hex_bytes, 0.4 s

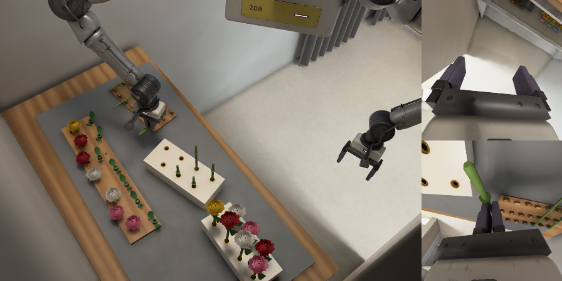R -178 1175 818, 1 100 -2, -92 2 39, 6. L 494 1174 655, -21 94 -27, -79 0 61, 94. Base. Camera 2131, 2 84 54, 100 -2 0

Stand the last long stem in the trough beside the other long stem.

8B66A56B483FAD65E6F11800800800800800800000800800800
